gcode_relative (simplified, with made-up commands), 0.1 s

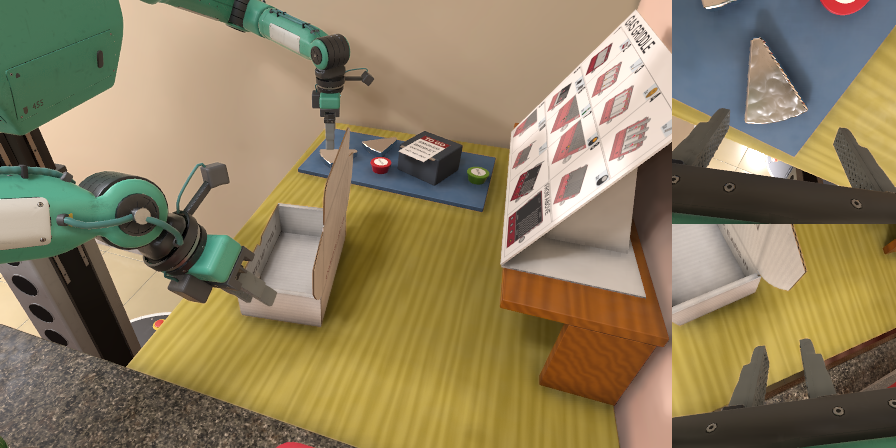R 563 -238 188, 44 36 -82, 90 -25 37, 30. L 478 409 95, 0 0 -100, 24 -97 0, 99. Base. Camera 771 -601 617, -21 76 -61, 96 27 0

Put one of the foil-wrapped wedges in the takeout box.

T2 G91 G1 X0.9 Y3.4 Z-11.7 A0.1 B-0.4 C0.5 S90.7
